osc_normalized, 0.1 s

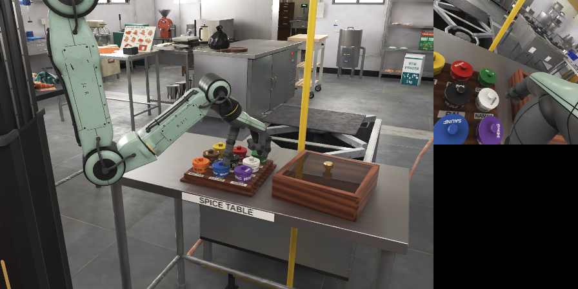R 493 164 108, 0 0 -100, 87 49 0, 115, tips 19 -12 147, 31 125 149, 8 126 150, -13 49 79. Base. Camera 331 -898 558, 7 93 -36, 100 -7 0

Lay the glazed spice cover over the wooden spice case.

[0.006, 0.001, 0.013, 0.000, 0.000, 0.000, -0.98, 0.001, 0.039, 0.007, -0.001, -0.014, 0.000, 0.001, -0.014, 0.001, 0.000, 0.000, 0.000, 0.000, 0.000, 0.000]
